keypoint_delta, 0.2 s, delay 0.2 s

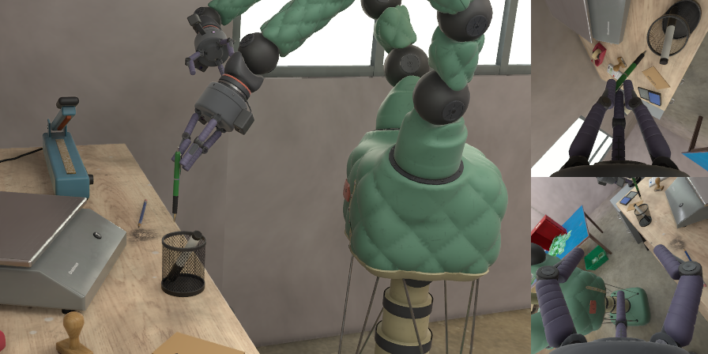R -95 311 1723, 19 38 -91, -98 1 -20, 102. L -124 385 1257, -50 73 -46, 54 68 49, 14. Camera 1516, 2 31 95, 100 -5 0

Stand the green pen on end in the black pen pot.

R500500500500500500500500500 L500547495492490494507509508
